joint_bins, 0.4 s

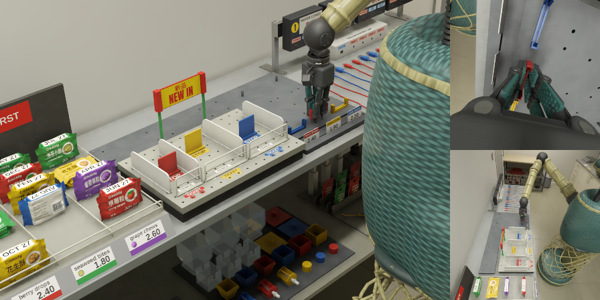R joints 132 43 32 129 -80 -52 -21, 565 -222 10, 0 0 -100, 100 -4 0, 10. Torso joints 614. Camera -571 1155 975, 64 -57 -52, -68 -73 -4

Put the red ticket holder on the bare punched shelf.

144 113 153 129 162 114 133 16 128
